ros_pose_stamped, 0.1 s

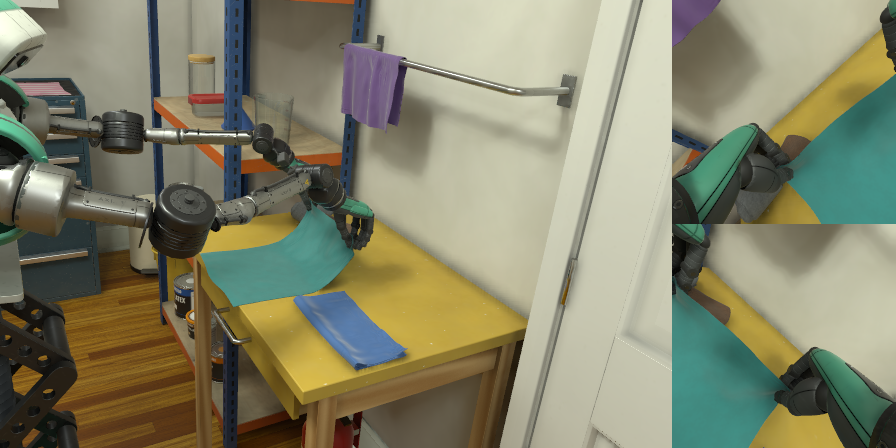R 741 -126 962, 13 2 -99, 98 15 13, 0, tips 15 42 125, 21 53 126, 3 49 127, -13 47 122, -27 49 109. L 754 104 965, 14 -2 -99, -98 13 -14, 0, tips 14 -41 125, 20 -52 126, 4 -49 126, -13 -47 122, -28 -49 110. Base. Camera 75 -1188 1515, 47 80 -38, 88 -48 7
right_pose: {position: {x: 0.7413, y: -0.1257, z: 0.9620}, orientation: {x: 0.651, y: 0.756, z: 0.052, w: 0.043}}
right_gripper: {position: 0.0000}
right_thumb: {thumb_x: 0.0150, thumb_y: 0.0423, thumb_z: 0.1245}
right_index: {index_x: 0.0206, index_y: 0.0532, index_z: 0.1262}
right_middle: {middle_x: 0.0033, middle_y: 0.0490, middle_z: 0.1266}
right_ring: {ring_x: -0.0126, ring_y: 0.0471, ring_z: 0.1217}
right_little: {little_x: -0.0271, little_y: 0.0491, little_z: 0.1094}
left_pose: {position: {x: 0.7538, y: 0.1036, z: 0.9651}, orientation: {x: -0.657, y: 0.751, z: -0.054, w: 0.048}}
left_gripper: {position: 0.0000}
left_thumb: {thumb_x: 0.0139, thumb_y: -0.0408, thumb_z: 0.1247}
left_index: {index_x: 0.0201, index_y: -0.0515, index_z: 0.1259}
left_middle: {middle_x: 0.0044, middle_y: -0.0485, middle_z: 0.1263}
left_ring: {ring_x: -0.0127, ring_y: -0.0471, ring_z: 0.1221}
left_little: {little_x: -0.0275, little_y: -0.0489, little_z: 0.1095}
base: {forward: 0.0000, left: 0.0000, turn_left: 0.000}

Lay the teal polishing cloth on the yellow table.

right_pose: {position: {x: 0.7299, y: -0.1261, z: 0.9608}, orientation: {x: 0.651, y: 0.757, z: 0.046, w: 0.036}}
right_gripper: {position: 0.0003}
right_thumb: {thumb_x: 0.0171, thumb_y: 0.0614, thumb_z: 0.1167}
right_index: {index_x: 0.0197, index_y: 0.0408, index_z: 0.1212}
right_middle: {middle_x: 0.0045, middle_y: 0.0415, middle_z: 0.1226}
left_pose: {position: {x: 0.7420, y: 0.1030, z: 0.9667}, orientation: {x: -0.657, y: 0.751, z: -0.046, w: 0.042}}
left_thumb: {thumb_x: 0.0167, thumb_y: -0.0609, thumb_z: 0.1171}
left_index: {index_x: 0.0195, index_y: -0.0396, index_z: 0.1217}
left_middle: {middle_x: 0.0049, middle_y: -0.0416, middle_z: 0.1224}
base: {forward: 0.0001, left: -0.0001, turn_left: 0.000}
